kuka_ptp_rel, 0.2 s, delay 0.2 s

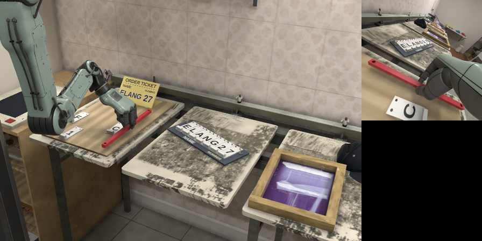R joints -71 1 99 -40 -103 104, 323 334 49, 14 12 -98, 78 -62 3, 2, tips 19 40 149, 21 70 151, 8 52 80, -13 50 71. Torso joints 726. Base. Camera 294 -1087 800, 15 87 -46, 99 -16 1

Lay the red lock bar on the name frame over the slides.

GRIP(0.0)
SET_thumb({thumb_x 0.5, thumb_y 2.4, thumb_z -0.2})
SET_index({index_x 0.9, index_y -2.0, index_z -0.5})
SET_middle({middle_x 0.0, middle_y 0.9, middle_z -1.3})
SET_ring({ring_x 0.0, ring_y 0.6, ring_z -1.1})
